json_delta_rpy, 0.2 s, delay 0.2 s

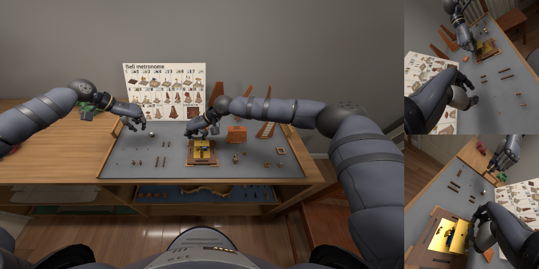R 525 28 901, -1 -1 -100, 16 99 -1, 3, tips 18 34 106, 19 59 107, 6 43 66, -10 41 59, -21 41 53. L 533 273 966, 0 0 -100, -26 96 0, 7, tips 15 -31 124, 15 -63 125, 6 -44 74, -10 -40 66, -21 -39 60. Base. Head 0 50. Camera 127 0 1411, 64 0 -77, 0 -100 0

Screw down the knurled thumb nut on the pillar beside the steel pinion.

{"right": {"position": {"x": -0.2, "y": -0.8, "z": -0.1}, "rotation": {"roll": 0.2, "pitch": 0.3, "yaw": -12.3}, "grip": 0.00, "middle": {"middle_x": 0.0, "middle_y": 1.0, "middle_z": -0.4}, "ring": {"ring_x": 0.1, "ring_y": 0.7, "ring_z": -1.5}, "little": {"little_x": -0.3, "little_y": 1.1, "little_z": -0.5}}}
